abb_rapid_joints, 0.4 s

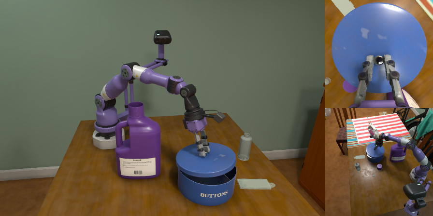R joints -1 41 61 0 58 0, 492 11 142, 34 1 -94, 2 -100 0, 20. Camera 793 -596 579, -57 72 -39, 79 62 0
MoveAbsJ [-1.3,41.3,60.6,-0.2,58.0,0.2], vmax, fine, tool0;
g_MoveTo 19.7;

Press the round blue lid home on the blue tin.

MoveAbsJ [-1.2,43.3,59.2,-0.2,57.3,0.2], vmax, fine, tool0;
g_MoveTo 10.1;
